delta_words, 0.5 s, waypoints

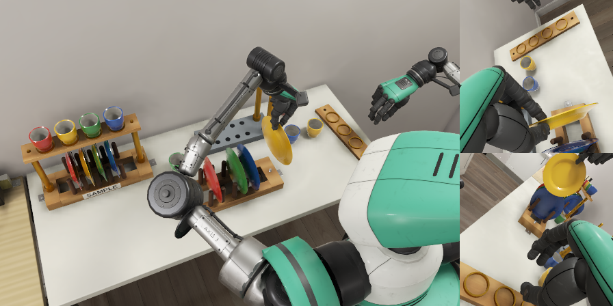R 462 962 865, -31 94 -16, -83 -35 -44, 30, tips 15 24 124, 23 69 126, 6 69 125, -10 40 66, -21 39 59. L 138 821 716, -18 97 -15, -76 -23 -61, 0, tips 15 -33 124, 17 -48 124, 6 -44 65, -10 -42 58, -22 -41 53. Base. Camera 1946, 1 80 60, 100 -2 0

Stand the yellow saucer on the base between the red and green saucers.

R right 0 close 1t500500500i500500500m500500501r500500500l500500500 L left 107 up 36 near 15 tipnear 3 cw 8 tipleft 4t501495499i501505498m500500499r500500500l500500500 B500500500
